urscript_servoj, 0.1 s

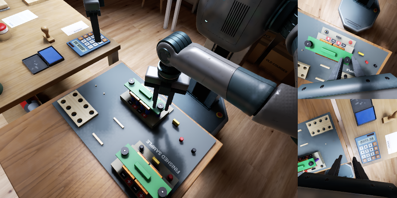R joints 113 57 -106 117 -77 88 -98, 524 -318 196, 0 0 -100, -42 -91 0, 42. L joints 95 26 -95 114 -87 86 -58, 519 65 116, 0 0 -100, -56 83 0, 34. Torso joints 575. Camera 825 264 662, -44 -37 -82, -73 68 8
servoj([1.9696, 1.0028, -1.8468, 2.0334, -1.3524, 1.5315, -1.7067]) # right
rq_move(171) # right
servoj([1.6517, 0.4559, -1.6545, 1.9866, -1.5244, 1.4999, -1.0200]) # left
rq_move(188) # left
set_torso([0.575])

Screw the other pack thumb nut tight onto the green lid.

servoj([1.6573, 0.4572, -1.6600, 1.9939, -1.5295, 1.4915, -0.3287]) # left
